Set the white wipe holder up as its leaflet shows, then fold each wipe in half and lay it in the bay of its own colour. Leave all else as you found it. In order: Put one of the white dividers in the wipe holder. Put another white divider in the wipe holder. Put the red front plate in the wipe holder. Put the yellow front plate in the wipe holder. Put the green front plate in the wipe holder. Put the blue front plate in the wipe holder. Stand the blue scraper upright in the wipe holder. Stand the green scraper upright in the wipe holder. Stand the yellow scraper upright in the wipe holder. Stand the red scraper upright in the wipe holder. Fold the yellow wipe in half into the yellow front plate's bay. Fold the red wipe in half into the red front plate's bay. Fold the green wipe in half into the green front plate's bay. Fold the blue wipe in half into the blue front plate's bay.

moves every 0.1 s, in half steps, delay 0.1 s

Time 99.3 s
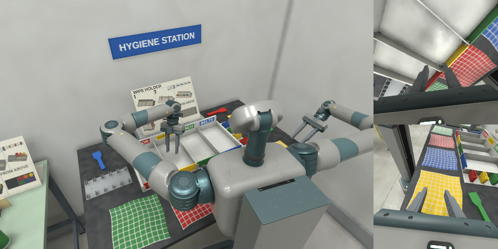C537 R652717490431564467457500590054e708657429 L467716473493595471595497468044e409648434

L373496473496470510500e448488427
L382502483508472508500e448498423
L384508495522472507500e446504413
L388514505534474509500e445508405
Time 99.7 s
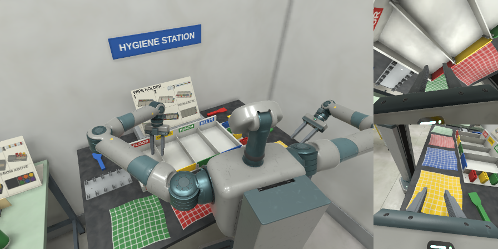C537 R652717490431564467457500590054e708657429 L447716469494594467599500484044e400647422

L390516509540476511500e447510399
L392516511542476511500e453510399
L390516513544476511500
L390516515544476509500
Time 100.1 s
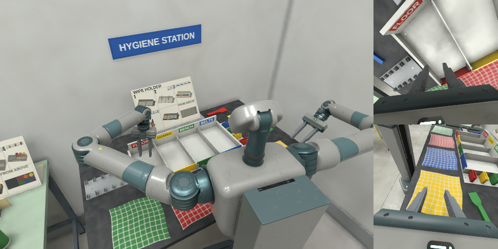C537 R652717490431564467457500590054e708657429 L429718470493599485600507499044e392648406

L390516513544476509500
L390514513544476509500
L390514513544476511500
L390512513544476511500
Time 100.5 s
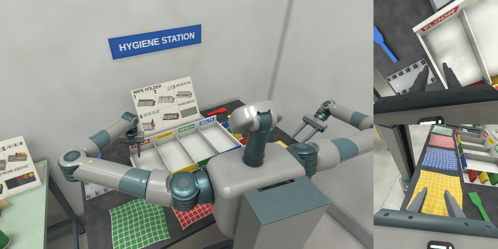C537 R652717490431564467457500590054e708657429 L412721472488599508598510515044e386651389

L390512511544476511500
L390510511544476511500
L390510511544476509500
L390510511544476511500
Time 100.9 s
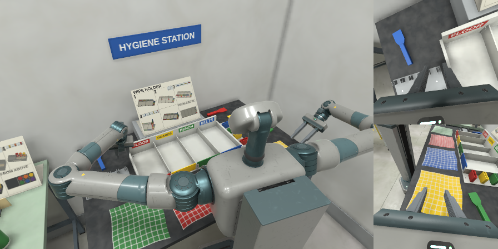C537 R652717490431564467457500590054e708657429 L395724475480594529595510531044e383655374

L388510509546476511500e498514426
L388508509546476511500
L390508509544478509500
L400514509538480507500
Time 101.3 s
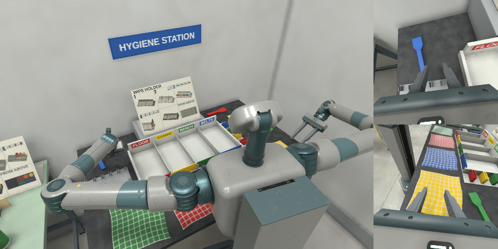C537 R652717490431564467457500590054e708657429 L377725477470583547589506545044e383658361

L414520508530484507500
L432528510520490505500
L448536509
L460538509506498502500
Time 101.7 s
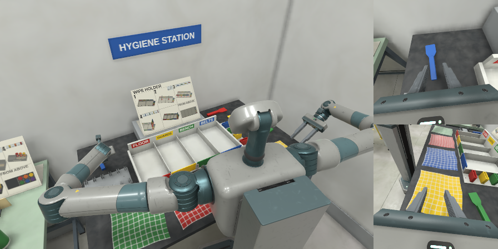C537 R652717490431564467457500590054e708657429 L362728478462572558584501554044e383660356

L468536509
L478526505
L488516502
L494506500
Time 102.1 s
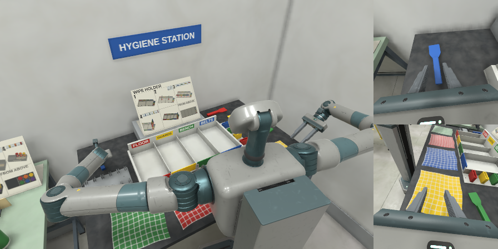C537 R652717490431564467457500590054e708657429 L357734480461571559584500555044e383662358

hold
hold
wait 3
L502498500
hold
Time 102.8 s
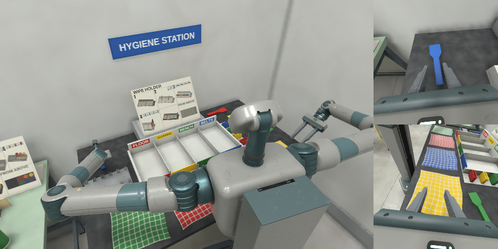C537 R652717490431564467457500590054e708657429 L356735480461571559584500555044e383662359

hold
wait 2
L500500498
L500504498
L500512498
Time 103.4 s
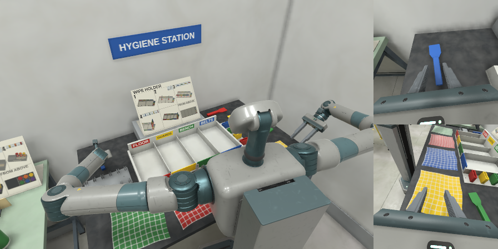C537 R652717490431564467457500590054e708657429 L356735480461571559584500555044e383662359

L502522498
L502532500
L502536500500500500497
L500538500
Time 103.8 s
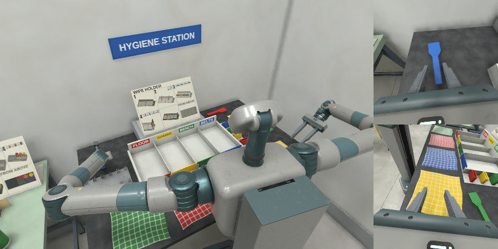C537 R652717490431564467457500590054e708657429 L356739480461571559584500555043e383663360

L502534498
L502524500
L502514498
L500506498
